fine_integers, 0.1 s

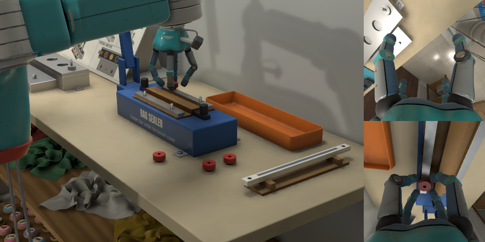R 539 -41 91, -1 1 -100, -71 70 1, 36, tips 0 -25 123, 25 0 123, 0 24 123, -24 0 123. L 339 337 191, 0 0 -100, 0 -100 0, 126, tips 0 73 123, 73 0 123, 0 -73 123, -73 0 123. Camera -275 -1090 495, 58 73 -35, 78 -63 -2
53885,-4056,9066,12147,-28930,-162,3621,0,-2517,12274,2465,0,12315,0,2444,12315,-2432,0,12292,33925,33651,19079,-31410,4,34,12610,0,7273,12311,7281,0,12308,0,-7280,12308,-7280,0,12308

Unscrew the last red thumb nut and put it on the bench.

53895,-4020,9064,4148,-31074,-46,3536,0,-2365,12276,2282,0,12320,0,2255,12316,-2226,0,12294,33931,33652,19079,-31410,4,19,12610,0,7274,12311,7281,0,12308,0,-7281,12308,-7280,0,12308
